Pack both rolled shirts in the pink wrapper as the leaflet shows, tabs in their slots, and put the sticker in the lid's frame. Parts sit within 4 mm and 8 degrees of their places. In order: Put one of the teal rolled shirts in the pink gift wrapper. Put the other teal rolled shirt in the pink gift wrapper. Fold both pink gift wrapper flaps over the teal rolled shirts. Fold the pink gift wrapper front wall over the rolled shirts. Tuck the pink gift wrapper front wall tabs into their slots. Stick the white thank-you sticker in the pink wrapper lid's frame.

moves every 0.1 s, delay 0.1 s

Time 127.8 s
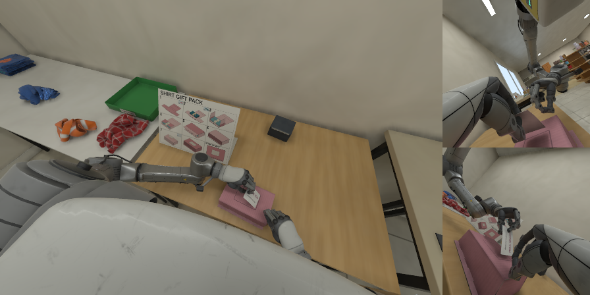C557 R545656274477574564484433572000t519546620i522557624m507549568r489546560e638602207 L530645292567567468434574516000t517467621i522455619m507452568r489454560e397619303 E521556

R503497501490510510500i500499499m500499504r500499503 L500499499499499501500t500496499
R503499502489510510500m500499504r500499504 L500499500499499501500t499496499
R503499502489510511500t501503499i501496498m500499503r500499503 L500499500500499501500t499496499
R503498502489510511500t501507498i501492496m499500500r500500501 L500499500500499501500t499496499
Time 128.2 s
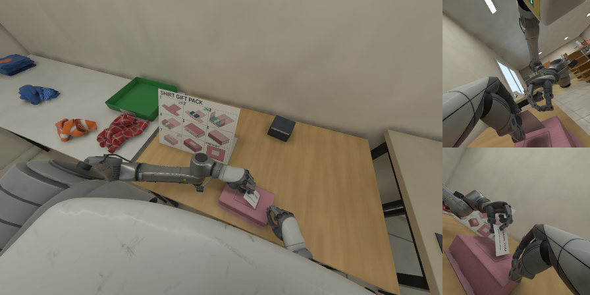C557 R546656275474579555505444583000t519543621i521557623m507548571r489545563e637602205 L530645292567568468433573514000t517467621i522455619m507452568r489454560e397619304 E521556

R504498502489510510500t499496501i499502501m499500508r500498507 L500499500500499502500t499496499i501504497
R504498502489510510500t499497502 Lt499496499
R504499501489510510500m500500507r500499506e499501499 L500499500500499501500t499496499
R504499501489511510500e499501501 L500499500499499501500t499496499
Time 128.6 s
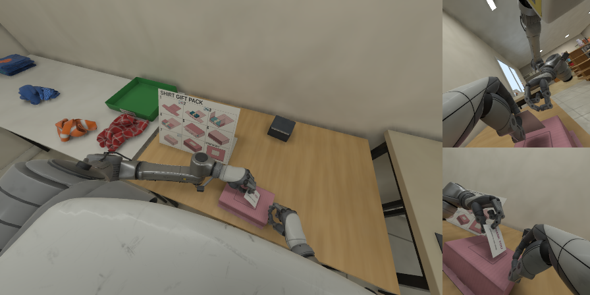C557 R548656276468583546525460588000t518541622i520558624m506547579r489543570e637603203 L531645292566569469431571513000t517467621i522455619m507452568r489454560e397618305 E521556

R503499502489510510500t500502500 Lt499496499
R503499502489510510500t500503500 L500499500500499501500t499496499
R504499501489510509500 L500499500500499502500t499496499
R503499501490509509500t500500499i499501499 Lt499496499
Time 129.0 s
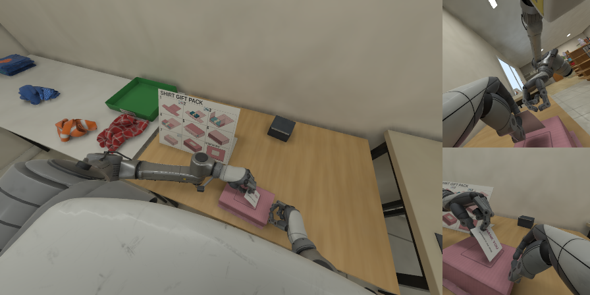C557 R549656276462584538540478589000t518542622i520559624m507547580r489543571e637603203 L531645293565569469430571512000t517467621i522455619m507452568r489454560e398617306 E521556

R502499501493506506500t501503498i500497497m500500498r500500498 L499499499500499501500t499496499
Rt501507497i501493496m500500496r500500497 Lt499496499
R500499500499501500500t502508497i502493496r500500497 Lt499496499
Rt501504499i501497499m500500497r500500497 Lt499496499
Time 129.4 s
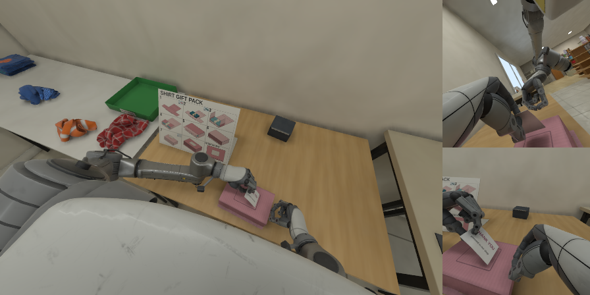C557 R550656277457584533549491586000t519545621i520557622m507547578r489543570e637603202 L531645293564571470429569511000t517467621i522455619m507452568r489454560e397616307 E521556

Rt500499501i500502501m500500497r500500497 Lt499496499
Ri499502501m500500497r500500497 Lt499496499
Rt500499500m500500497r500501497 Lt499496499
Rt500501499i500498499m500500499r500501499 Lt499496499
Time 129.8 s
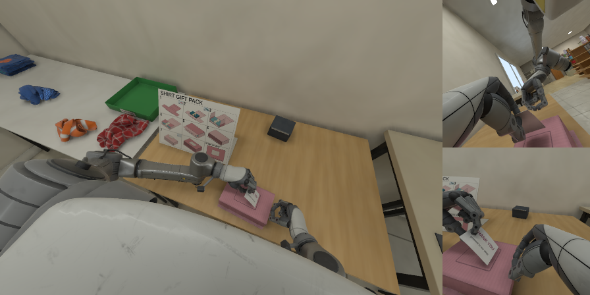C557 R550656277458584533550491586000t519544622i520559623m507547574r489544565e637603203 L531645293564571470429569511000t517467621i522455619m507452568r489454560e397616307 E521556

Rt501505498i501495497m500500499r500501499 L500500498t499496499
Rt501507497i501493496m500501498r500501498 Lt499496499
Rt501504499i501496498m500500497r500501497 Lt499496499
Rt500499501i500501501m500500497r500501497 Lt499496499
Rm500500499r500501500 Lt499496499
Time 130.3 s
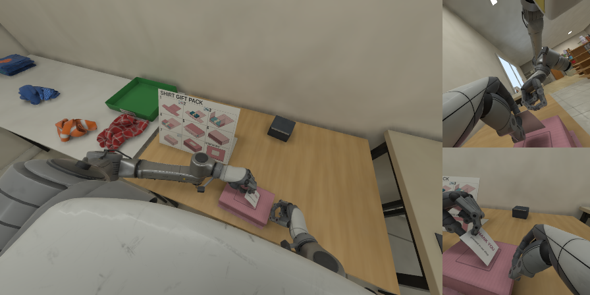C557 R550656277458584533550491586000t519545621i520558622m507548570r489545562e637603203 L531645292564571470429569511000t517467621i522455619m507452568r489454560e397617307 E521556

Rt500499500m500500502r500500502 L500500499t499496499
R497500502t500501499i500499499m500500503r500499503 L500505499t499496499
R494501505t501505498i501495497m500500502 L499511500501500500500t499496499
R492501507t501507497i501493496m500500499r500500499 L495513502t499496499
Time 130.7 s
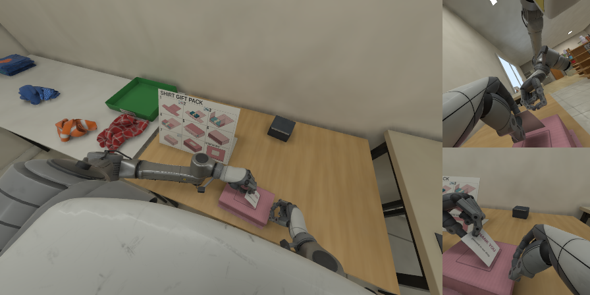C557 R549656278458584533550491586000t519545621i520558622m507548572r489545564e636604204 L531647293564571470429569511000t517467621i522455619m507452568r489454560e398618305 E521556

R492501507t501504498i500496498m500500497r500501497e495509511 L492512503502500502500t499496499i501505496
R491501507t500499501i499501501e495509512 L492511503503500505500t499496499
R491501507m500500499r500500499e495509511 L493512503504500508500t499496499
R492501507m500500502r500499502 L495512502505500510500t499496500
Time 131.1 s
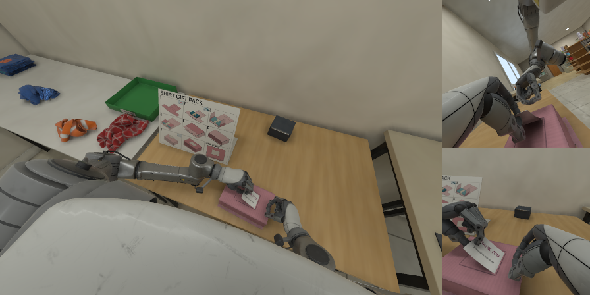C557 R546657281458584533550491586000t519545622i520559623m507548569r489546561e634608208 L528653294560576473425564514000t517467621i522455619m507452568r489454560e397615308 E521556

R493501507t500501499i500498499m500500503r500499503 L497511500505500511500t499496500
R493501506t501505498i501495497m500500502 L498509500505500511500t499496499
R492501506t502507497i502493496m500501499r500501499 L499509499505501510500t499495499
R492501507t501504498i501496498m500500497r500501497 L501507499505501510500t499495499
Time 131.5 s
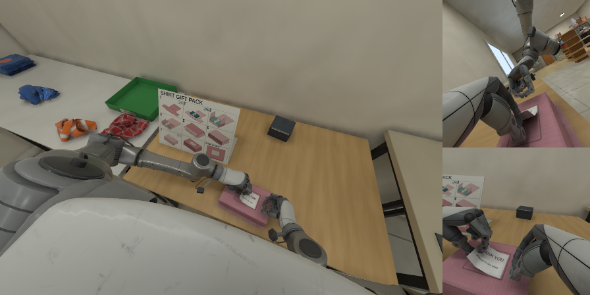C557 R543657284458584533550491586000t519546621i520558622m507548571r489545564e631612211 L527658295548585479416551518000t517467622i522455619m507452568r489454560e401605322 E521556

R492500506t500499501i500501501m500500497 L501505499504500509500t499495499i501504497
R496500503t500498501i499501501m501500500r500500499 L500503500503500505500t499495499
Rm500500502r500499502 L499501499t499495499
R499499499t500501499i500498499m500500504r500499503 Lt499495499
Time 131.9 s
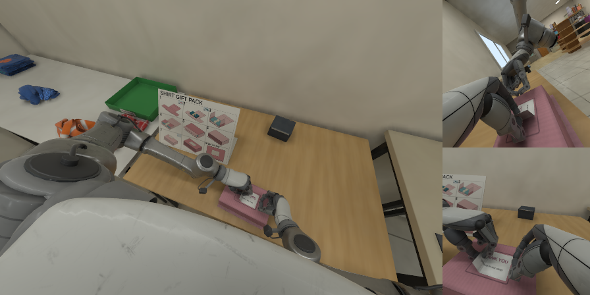C557 R541658286458584533550491586000t519544622i520559623m507548569r489546561e629614213 L527660294541590483412544520000t517467622i522455619m507452568r489454560e407598331 E521556

Rt501506498i501494497m500500502 Lt499495499
R498500500t501508497i501493496m500500499r500501499 Lt499496499
R492505504501500501500t501505499i501496498m500500497r500501497e496505507 Lt499496499
R486509508502500503500t500499500i500501500m500500497e491510510 Lt499495499
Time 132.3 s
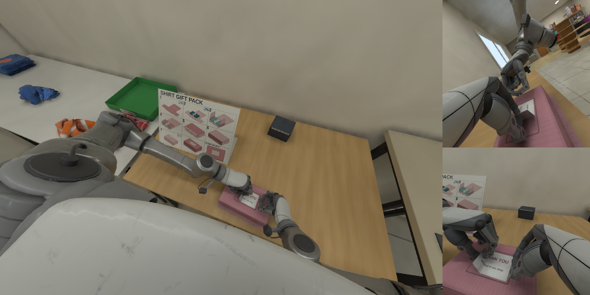C557 R540658287457584533550491586000t519546621i520558623m507548570r489546562e628615214 L527660295541590483412544520000t517467622i522455619m507452568r489454560e407598332 E521556

R486510508m500500499r499500500 Lt499495499
R490510505t500499500m500500502r500499502 Lt499495499
R494510502500500501500t500501499i500498499m500500504r500499503 Lt499496499
R497509500t501505498i501494497m500500502 Lt499496499
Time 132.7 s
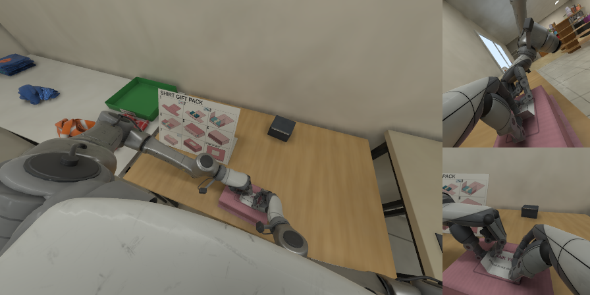C557 R535663290455583534550491586000t519544621i520559623m507548571r489545563e625619216 L527660295541590483412544520000t517467622i522455619m507452568r489454560e407597332 E521556

R500506499t501507497i501493496m500500499r500501499 Lt499495499
Rm500500497r500501498 Lt499495499
R501503500i501494497r500501497 Lt499495499
Rt501505499m500501498r500501498 Lt499495499
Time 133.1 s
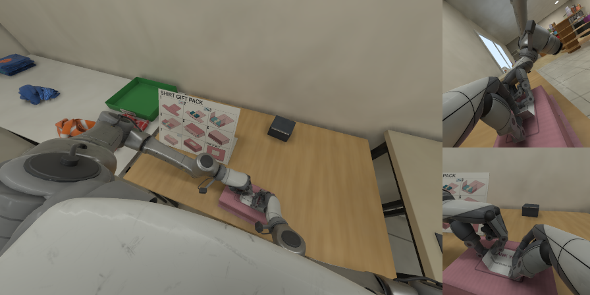C557 R535664290455582534550491586000t519546620i520557622m507548570r489546562e625619216 L527660295541590483412544520000t517467622i522455619m507452568r489454560e407598332 E521556

Ri501495497m500501498 Lt499497499i501504497
Rt501504499 Lt499499500i500501499
Lt500501500i500499500
Ri501496498
